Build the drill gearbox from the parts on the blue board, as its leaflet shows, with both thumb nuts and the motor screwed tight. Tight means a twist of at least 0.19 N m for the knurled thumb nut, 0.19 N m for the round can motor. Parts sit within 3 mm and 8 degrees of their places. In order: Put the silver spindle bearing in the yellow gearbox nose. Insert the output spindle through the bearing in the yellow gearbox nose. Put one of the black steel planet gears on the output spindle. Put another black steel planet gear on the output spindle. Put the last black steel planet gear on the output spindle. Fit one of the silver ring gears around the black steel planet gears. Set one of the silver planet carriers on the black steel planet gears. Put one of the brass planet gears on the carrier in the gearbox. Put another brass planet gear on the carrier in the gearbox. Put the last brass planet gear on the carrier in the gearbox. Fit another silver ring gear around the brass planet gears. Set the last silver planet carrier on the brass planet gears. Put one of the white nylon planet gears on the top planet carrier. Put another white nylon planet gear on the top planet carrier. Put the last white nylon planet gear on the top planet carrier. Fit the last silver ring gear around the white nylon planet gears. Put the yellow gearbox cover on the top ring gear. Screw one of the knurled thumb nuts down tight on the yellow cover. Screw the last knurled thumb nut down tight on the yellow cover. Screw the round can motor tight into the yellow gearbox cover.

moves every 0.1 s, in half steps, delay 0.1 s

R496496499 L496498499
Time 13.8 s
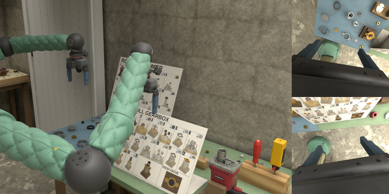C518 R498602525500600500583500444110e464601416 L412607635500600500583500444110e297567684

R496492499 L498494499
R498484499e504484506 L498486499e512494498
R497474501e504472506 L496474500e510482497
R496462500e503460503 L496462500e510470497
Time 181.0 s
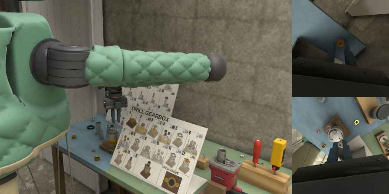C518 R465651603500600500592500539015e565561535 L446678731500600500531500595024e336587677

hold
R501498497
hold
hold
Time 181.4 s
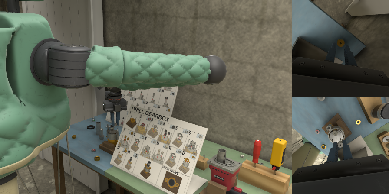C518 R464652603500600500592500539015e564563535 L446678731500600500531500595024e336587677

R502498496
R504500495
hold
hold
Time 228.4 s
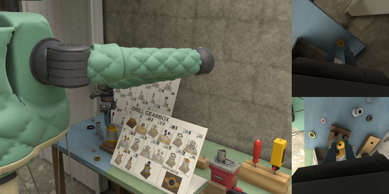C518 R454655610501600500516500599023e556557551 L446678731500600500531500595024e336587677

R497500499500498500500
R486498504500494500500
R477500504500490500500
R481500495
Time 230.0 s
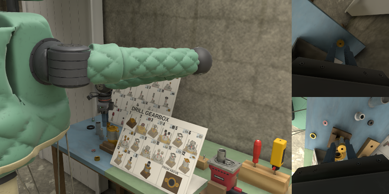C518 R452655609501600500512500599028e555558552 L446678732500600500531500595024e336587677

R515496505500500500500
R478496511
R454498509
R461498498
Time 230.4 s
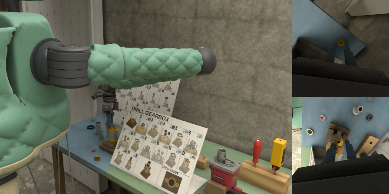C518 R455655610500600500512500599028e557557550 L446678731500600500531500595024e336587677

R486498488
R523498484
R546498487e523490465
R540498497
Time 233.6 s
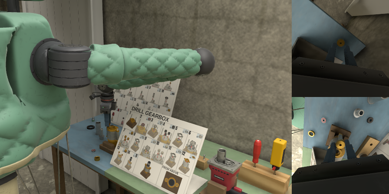C518 R454655610500600500512500599027e556558551 L446678731500600500531500595024e336587677

hold
R489498502
R478498506e486504523
R480498498e486502520
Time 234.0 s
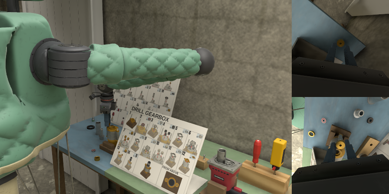C518 R453655610500600500512500599027e556558552 L446678731500600500531500595024e336587677

R496498489
R523498484
R544496488
R542496496
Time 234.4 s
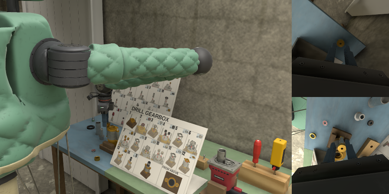C518 R452656610500600500511500599029e556558552 L446678732500600500531500595024e336587677

R515496505
R478498511
R455498506
R461498498
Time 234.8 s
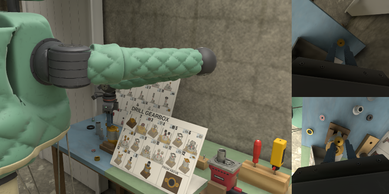C518 R455655610500600500512500599028e557557550 L446678731500600500531500595024e336587677

R486498488
R521498485
R546498487e522490466
R542498496e519492473
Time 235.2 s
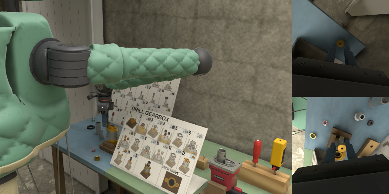C518 R452655610500600500511500599029e556558552 L446678732500600500531500595024e336587677

R515496505e500498500
R478496511
R454498509
R461498498
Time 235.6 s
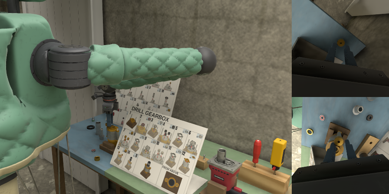C518 R455655610500600500512500599028e557557551 L446678731500600500531500595024e335588677

R486498488
R523498484
R546498487
R539498495
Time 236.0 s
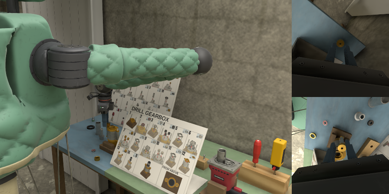C518 R452656610500600500511500599029e556558552 L446678732500600500531500595024e336588677

R515496505
R478496511
R456498508
R460498499
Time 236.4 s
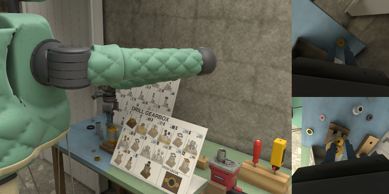C518 R455655610500600500512500599028e557557550 L446678731500600500531500595024e335588677

R486498488
R523498484e514496477
R546498487e522488466
R539498495e517496474
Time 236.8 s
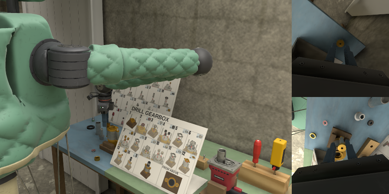C518 R452655610500600500511500599029e556558552 L446678732500600500531500595024e336587677

R515498505e501506497
R478498511e483508526
R454496509
R460498499
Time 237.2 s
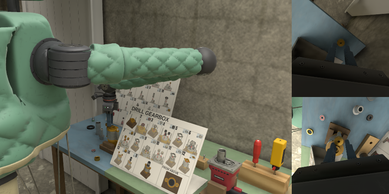C518 R455655610500600500512500599028e557557550 L446678731500600500531500595024e336587677

R484498489
R523498484
R546496487
R540496497
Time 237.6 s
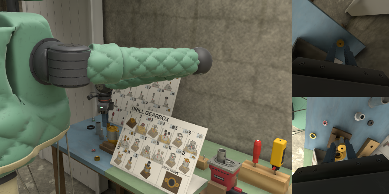C518 R452656610500600500511500599029e556558552 L446678732500600500531500595024e336587677

R515496505
R480498510
R456498508
R461498498
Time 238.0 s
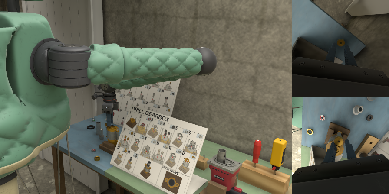C518 R455655610500600500512500599028e557557550 L446678731500600500531500595024e336587677

R482498490
R509498488e505496492
R525498494
R522496498
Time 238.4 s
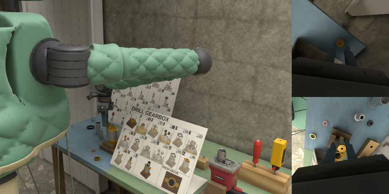C518 R451656610500600500511500599028e555558553 L446678732500600500531500595024e336587677

hold
hold
hold
hold
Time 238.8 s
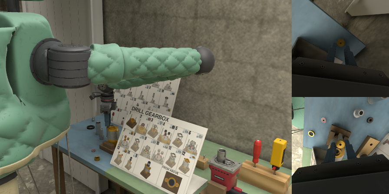C518 R454655610500600500512500599027e556557551 L446678731500600500531500595024e336587677

hold
R501498495500540500473
R500498496500580500500
R501500497500600500500e504538488
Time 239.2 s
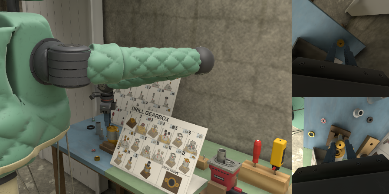C518 R454655610500600500520500598024e556558551 L446678732500600500531500595024e336587677

R501500497500600500500
R501500497500602500500
R501500497500604500500
R501498497500602500500e500538488
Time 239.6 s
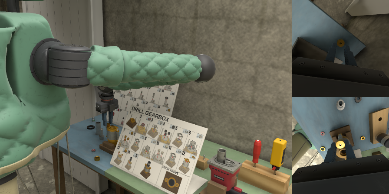C518 R454655610500600500579500561025e557565548 L446678731500600500531500595024e336587677

R501498497500602500500
R499498498500602500500
R501500497500602500500e497540488
R501500497500602500500
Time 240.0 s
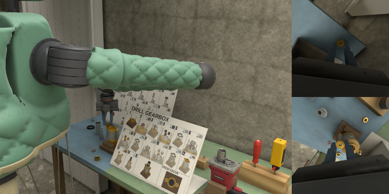C518 R454655610500600499600500494025e558573545 L446678732500600500531500595024e336587677

R501498497502596499500
R500498496502564499500
hold
hold
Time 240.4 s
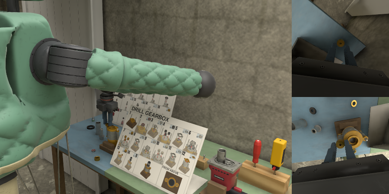C518 R454655610500600500578499437024e557580543 L446678731500600500531500595024e336587677

hold
R501500497500534500500e500514496
R501500497500570500500
R501498497500586500500e496534489
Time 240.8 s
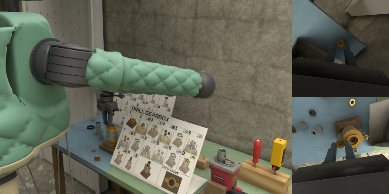C518 R453655610500600500571500429024e557581542 L446678732500600500531500595024e336587677

R501498497500588500500
R501498497500590500500e495538487
R500498496500586500500
R500498496500554500500
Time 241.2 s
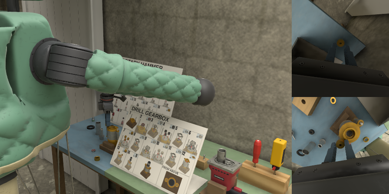C518 R454655610500600499517500401024e557588539 L446678731500600500531500595024e336587677

hold
hold
hold
R501500497500502500510
R501500497500502500507
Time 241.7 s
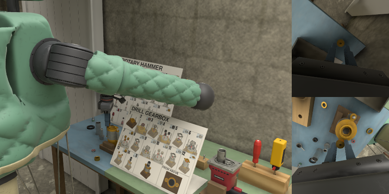C518 R454655610500600500493500400023e556591538 L446678732500600500531500595024e336587677

hold
R501498497
R501496497500476500500e501484509
R501496497500434500500
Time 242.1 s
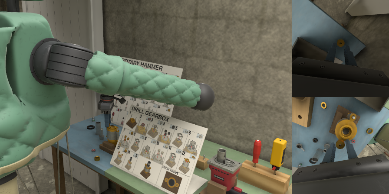C518 R454656610500600500492500400030e556591538 L446678731500600500531500595024e336587677

R499496498500404500500e504460519
R498498497500392500500
R501496497500392500500e501458521
R501498497500392500500
